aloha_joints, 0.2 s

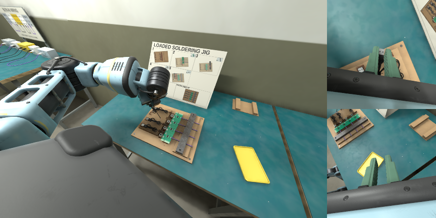R joints 129 60 -86 93 -52 62 -47, 579 -225 217, 20 74 -65, 97 -26 0, 17. L joints 119 56 -90 120 -119 109 126, 494 347 82, 22 49 -84, 91 -41 0, 13. Torso joints 325. Base. Head 36 45. Camera 205 48 447, 57 41 -71, 59 -81 0
[2.084, 0.972, -1.569, 2.100, -2.068, 1.905, 2.200, 0.11, 2.252, 1.039, -1.506, 1.628, -0.904, 1.085, -0.823, 0.15, 0.325, 0.000, 0.000, 0.000, 0.631, 0.791]

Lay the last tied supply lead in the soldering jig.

[2.140, 0.910, -1.650, 2.037, -1.977, 1.926, 2.381, 0.00, 2.243, 1.039, -1.508, 1.627, -0.904, 1.079, -0.829, 0.15, 0.329, 0.000, 0.000, 0.000, 0.630, 0.791]
